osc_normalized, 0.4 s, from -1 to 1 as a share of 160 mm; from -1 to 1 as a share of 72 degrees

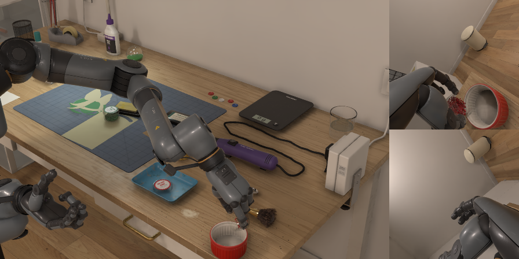R 514 27 1035, 58 25 78, 81 -4 -59, 70, tips 17 3 124, 28 90 125, 6 90 124, -13 40 67. L 691 354 858, 5 29 -96, -98 19 0, 25, tips 17 -20 123, 26 -77 125, 6 -45 64, -14 -43 57. Camera 1287 -421 1710, -58 62 -53, 75 66 -3

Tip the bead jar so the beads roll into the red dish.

[0.000, 0.000, 0.000, 0.000, 0.000, 0.000, -0.46, 0.000, 0.000, 0.000, 0.000, 0.000, 0.000, 0.000, 0.000, 0.000, 0.000, 0.000, 0.000, -0.014, -0.038, 0.012, 0.170, -0.061, -0.002, 0.80, 0.000, 0.000, 0.000, 0.000, 0.000, 0.000, 0.000, 0.000, 0.000, 0.000, 0.000, 0.000]
